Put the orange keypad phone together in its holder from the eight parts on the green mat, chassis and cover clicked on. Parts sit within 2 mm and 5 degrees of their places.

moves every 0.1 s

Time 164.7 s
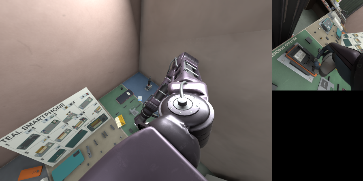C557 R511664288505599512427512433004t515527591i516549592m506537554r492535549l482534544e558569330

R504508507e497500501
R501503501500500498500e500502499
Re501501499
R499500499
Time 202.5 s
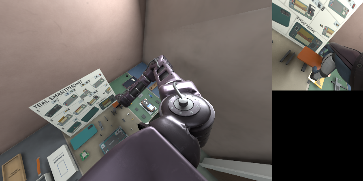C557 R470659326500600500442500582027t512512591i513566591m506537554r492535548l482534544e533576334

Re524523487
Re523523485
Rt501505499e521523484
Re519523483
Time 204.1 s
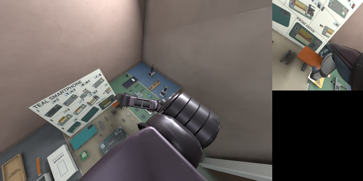C557 R470659326500600500442500582027t513512591i513566591m506537554r492535548l482534544e551614295

Re487521457
Re483520455
Re478517456
R503498495501498500500e487511462
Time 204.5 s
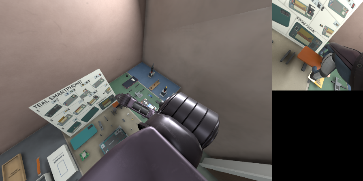C556 R470659326499600499442500582027t513512591i513566591m506537554r492535548l482534544e544622277

R511494488502496501500e507502475
R521492479507489504500
R530494470514481509500
R535496464519473511500
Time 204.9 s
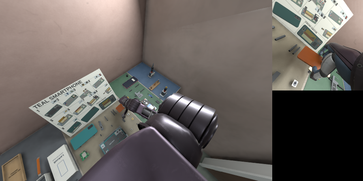C557 R480656317491599512428485568027t513512591i513566591m506537554r492535548l482534544e556620267

R535497463521469509500
R534497467519467503500
R536497474515465495500
R538497485511464489500
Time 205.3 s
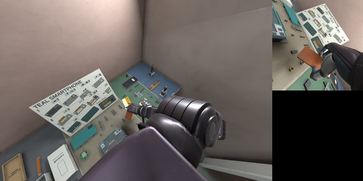C556 R494654306480594529406473523027t513512591i513566591m506537554r492535548l482534544e583601269

R539498497509465484500
R537498507508466482500
R534497516506466481500
R527498518502472483500
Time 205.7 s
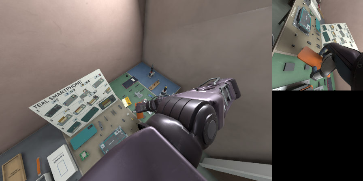C556 R509653309488594531403496474027t513512591i513566591m506537554r492535548l482534544e589575299

R517498516498482489500
R510499510496490493500
R507499507495493495500
R507499508496494495500
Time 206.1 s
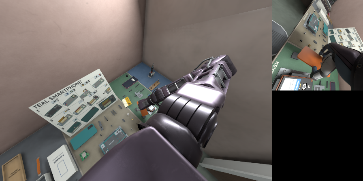C557 R514653313493597524408504460027t513512591i513566591m506537554r492535548l482534544e582561315

R507499509496494495500
R507499507495494495500
R506499506495494496500t501505499i500497500
R506499506494493496500
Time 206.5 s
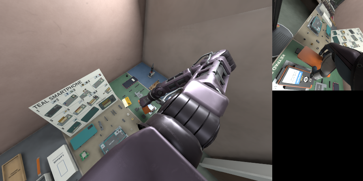C557 R517653316498598518412507452027t513513591i513566591m506537554r492535548l482534544e580558317

R510499510491490495500
R513498515487488495500
R514498517484486496500
R513501516486487497500
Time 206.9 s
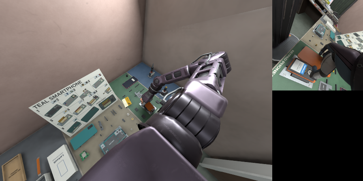C557 R523653322502600500422502437026t514513591i513567592m506537554r492535548l482534544e579560318

R512506513490489498500
R508507508495493498500
R503504503
hold
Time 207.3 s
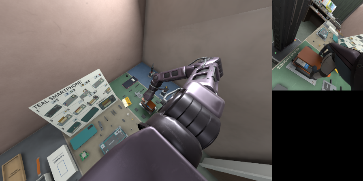C557 R526655325504600494428499431026t514513591i513567592m506537554r492535548l482534544e577566318

hold
Ri501495498
hold
hold
hold
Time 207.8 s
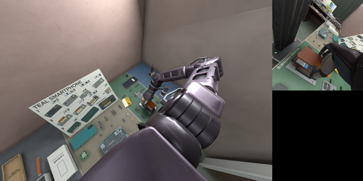C557 R526655325505600494428499431026t514513591i513566591m506537554r492535548l482534544e577566318

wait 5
R499500500
hold
hold
R499501500
R499508500499500499500
R499516500498499497500
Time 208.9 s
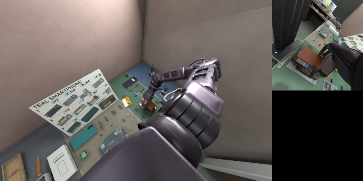C557 R526657325505600493428499431026t514513591i513566591m506537554r492535548l482534544e577567318

R499520500498499496500e490519501
R499520500498499496500e489517502
R499516500e491514501
R499511499499499498500e494512499
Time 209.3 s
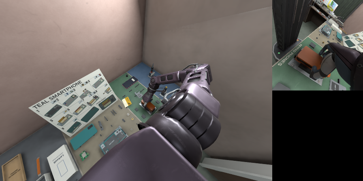C557 R526665325510599490429500430026t514513591i513566591m506537554r492535548l482534544e573574319

R500506499
R500504499500500499500
hold
R499500500
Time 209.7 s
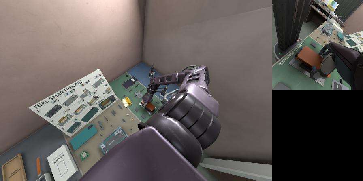C557 R526666325511599490429501430026t514513591i513566591m506537554r492535548l482534544e572577318

hold
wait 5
Rt499505499i500496500
hold
hold
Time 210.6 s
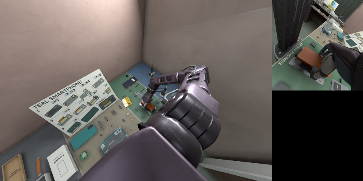C557 R526666325511599490429501430026t513513591i513567592m506537554r492535548l482534544e572577318

hold
R499499498
R499500498
R500501499
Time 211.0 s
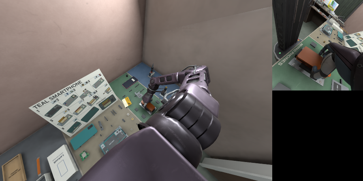C557 R526666325511599490429501430026t513513591i513567592m506537554r492535548l482534544e572576318

hold
hold
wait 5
R499498499499501500500
R500497500497502501500
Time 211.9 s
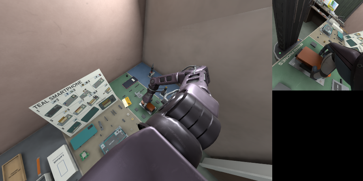C557 R526666325511599490429500430026t513513591i513567592m506537554r492535548l482534544e572577318

R500499500
R500501499
hold
hold
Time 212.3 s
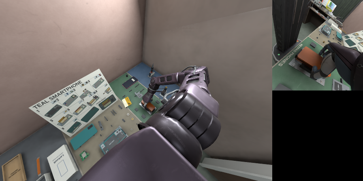C557 R526666325510599487428498431026t513513591i513567592m506537554r492535548l482534544e572577318

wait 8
R499499500
hold
R499500499
R500501499
hold
hold
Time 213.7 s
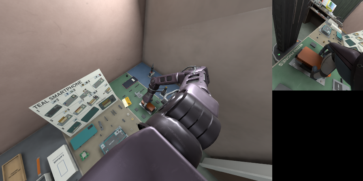C557 R527666325510599487428498431026t513513591i513567592m506537554r492535548l482534544e572577318

Ri501495498
hold
hold
hold
R499500499
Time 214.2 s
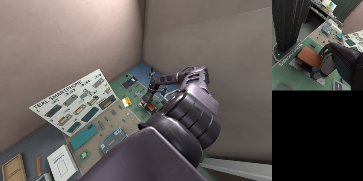C557 R527666325510599487428498431026t513513591i513567591m506537554r492535548l482534544e572577318

R499501499
R499502500
R499503500
hold
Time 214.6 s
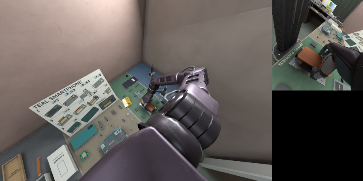C557 R526667325510599487428498431026t513513591i513567591m506537554r492535548l482534544e571578318

R499501499
hold
hold
Rt500502500i500498500
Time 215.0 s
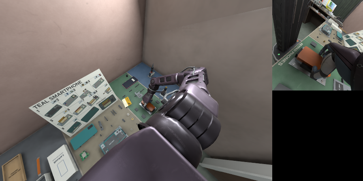C557 R526667325510599487428498431026t513513591i513567591m506537554r492535548l482534544e571578318

Rt500500501i500499500
Rt499498500i500502500
Rt499496501i500504501
Ri500503501
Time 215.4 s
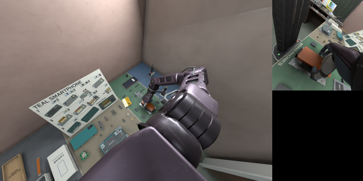C557 R526667325510599487428498431030t512511591i513569592m506537554r492535548l482534544e571578318

Rt500497501m500500503r500499502l500500501
Rm500500505r500499504
Rm500499506r500499503l500499505
Rm500500505
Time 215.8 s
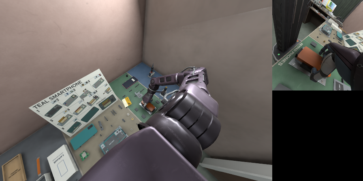C557 R526667325510599487428498431032t512509592i513570592m506536560r492534551l482534547e571578318

R500498500i499500500r500500502
R500495500l501499502
R499493499m500500501l500500501
R499494499r500500502
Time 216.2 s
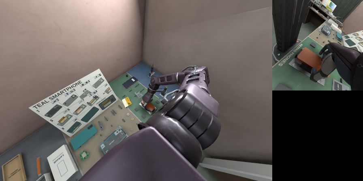C557 R526666325510599487428498431032t512509592i513570592m506537562r492534553l482533550e572577318

hold
Rr500500502l501500500
R499499499
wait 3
R499495499
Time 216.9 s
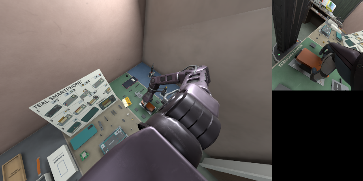C557 R526665325510599487428498431032t512509592i513570592m506537562r492534555l482533550e572576318

R500490501500500501500
R504485509503501510500
R509484519506501517500
R511489525505501514500
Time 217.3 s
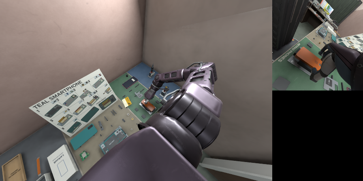C557 R528659330495600492428491431032t512509592i513570592m506537562r492534555l482533550e575571318

R509496525
R504499516
R501500506
hold
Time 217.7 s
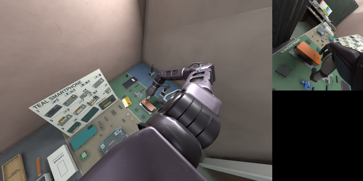C557 R530659336492599493428489432032t512509592i513570592m506537562r492534555l482533550e575572318

hold
hold
hold
Rt504501501i500503501m500500501
Rt524513503i501515504m499499513r500499506l500500501
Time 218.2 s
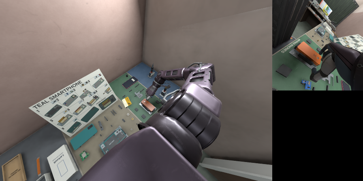C557 R530659336492599493428489432032t513509592i512570592m506537562r492534555l482533550e575573318

Rt541532497i504533500m498524538r499506527l500499511
Rt543550485i507541492m497568538r495539545l494517533
Rt523559472i507531490m499586514r494577529l484551533
Rt498552470i507517490m500568490r495579504l484569510
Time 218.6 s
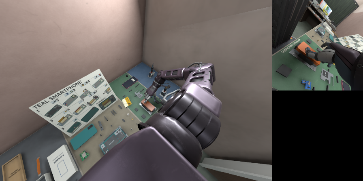C557 R530659336492599493428490432037t562553582i518612589m503593606r489566601l478547582e575572318

Rt486534480i504506495l488552493
Rt487515492i502501498m501507494r499518488l496519492
Rt494501503i501494505m500484509r500495503l499503498
Rt493491511i502487511m500437511r503455514l502484509
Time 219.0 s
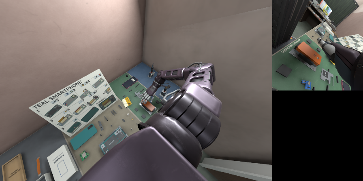C557 R530659336492599493428490432020t549586564i522616585m504620593r486616588l466596578e575572318

Rt488485514i502483513m501414480r505420493l510449504
Rt481483512i502482512m501431452r506426460l515436478
Rt484488506r502457452l511452461
Rt490493503i500493504l507483465
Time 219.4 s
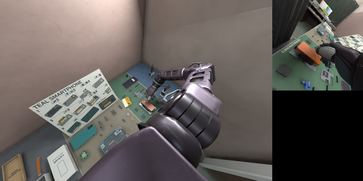C557 R530659336492599493428490432000t531569579i525596600m505533561r491531563l479532563e575572318

Rt497498500i500496502m500500493l503499485
Rt499498501r500500495l501501495
R499501500r500501496l500500497
R499505500t500499500
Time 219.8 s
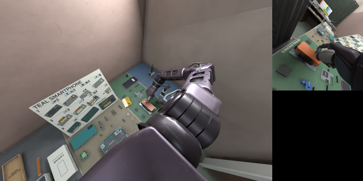C557 R530659336492599493428490432000t528566579i524592602m505533554r491531551l481532547e575573318

R499509499
R499511499
R499511499
R499509500
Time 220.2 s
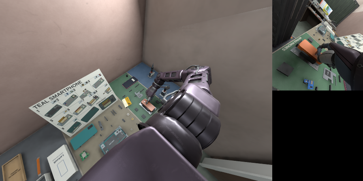C557 R530663336492599493428489432000t528566579i524592602m505533554r491531550l481531546e573576317

R499506499
hold
hold
hold
R500500500
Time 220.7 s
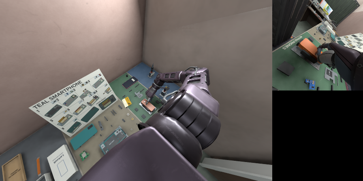C557 R530665336492599493428490432000t528566579i524592602m505533554r491531550l481531546e572578317

R499502500
R499503499
R499503499
R499503499
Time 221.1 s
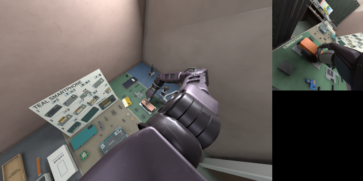C557 R530666336492599493428489432000t528566579i525592602m505533554r491531550l481531546e572579317

hold
R499499499
R500500500
Ri499499500
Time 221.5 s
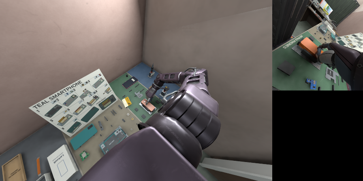C557 R530667336492599492428489432000t528566579i525593602m505533554r491531550l481531546e572579317

hold
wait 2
R504501500i500498501
R509500501
R508497500
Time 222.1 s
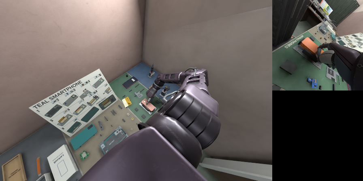C557 R532667336492599493428489432000t528566579i524594601m505533554r491531550l481531546e572579317

R504493500
R500488499i500498501
R499484499i500501500
R498484499
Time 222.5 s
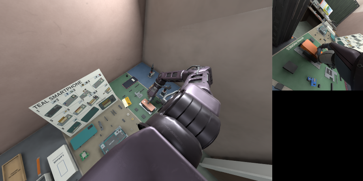C557 R533662336493599493428490432000t528566579i524591602m505533554r491531550l481531546e574575317

R498487499
R499492499
hold
hold
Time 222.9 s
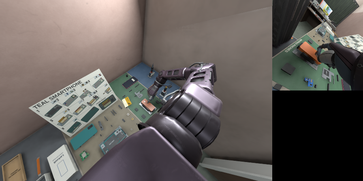C557 R533659336493599493428490432000t528566579i524592602m505533554r491531550l481531546e575572317

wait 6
Rt500499502
Rt499488513i497499501m500501501
Rt495465525i493498501m500501504r500501501l501500501
Rt491441525i491497502m501501505r500501503
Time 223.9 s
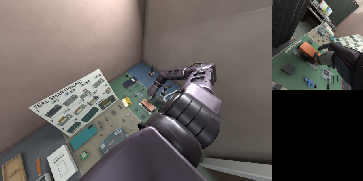C557 R533659336492599493428490432003t526547597i520591603m505534556r491532550l482531546e575572317

Rt488436513i492497501m501502506r500502505l501501503
Rt488453501
Rt492475496m500502504
Rt496490497
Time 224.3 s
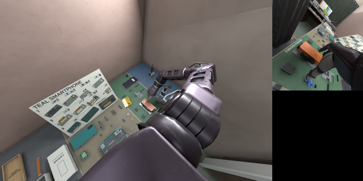C557 R533659336492599493428490432058t513492604i513589604m505536562r491533555l482532549e575572317

Rr500501501l500500501
hold
hold
R499500498
R494505490502500498500
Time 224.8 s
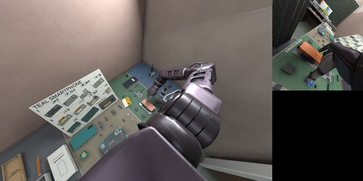C557 R533659336492599493428490432061t513490603i513589604m505537563r491534556l482532550e575572317

R487511480504500496500
R482515473505500495500
R482516472505500495500
R487511480
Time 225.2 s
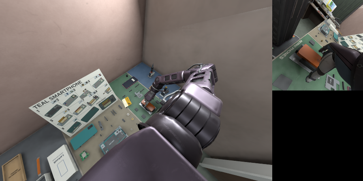C557 R527665327499600499427498431061t513490603i513589604m505537563r491534556l482532550e576573317

R494504491
R499500498501500500500
hold
hold
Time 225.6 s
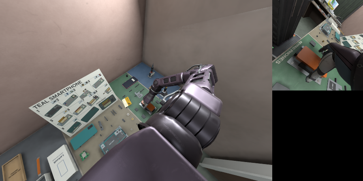C557 R526666325500600500427500431061t513490603i513589604m505537563r491534556l482532550e576573316

R499500500t500504501i499497501
Rt500509500i499488498
Rt500514495i499483490
R499500499t500514489i500485488
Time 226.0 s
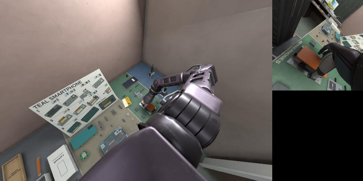C557 R526666325500600500427500431041t513501602i512573599m505537563r491534556l482532550e576573316

Rt500512487i501490489
Rt500511491i501491495
Rt501511495i501490498
Rt501509499i501495500
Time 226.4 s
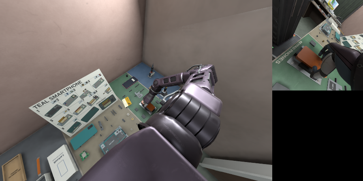C557 R526666325500600500427500431022t513515591i514562591m505537563r491534556l482532550e576573316

Rt501504499i501496500
Rt500501500
Ri500499500
Rt500501500
Rt500500499i500498499m500500499
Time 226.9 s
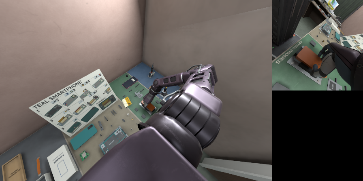C557 R526666325500600500427500431017t514518590i514560591m505537562r491534556l482532550e576573316

R499500500t500499500i499500500m500500499
R499501500t500501500i499500500m499500500
Ri500501500m500500501
R500502499
R500503499
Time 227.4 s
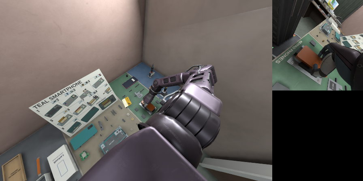C557 R526667325500600500427500431016t514519590i514560591m505537563r491534556l482532550e576574316

R499504499
R499504499
R499505499i500500501
R499506499
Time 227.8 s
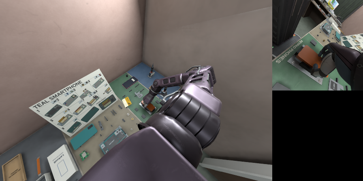C556 R526668326499600500427500431016t514519590i514559590m505537563r491534556l482532550e575575316

R499507500
R499508500
Rt500500501i499500502
hold
Rt500503500i500498501m500500498r500500498l501501499
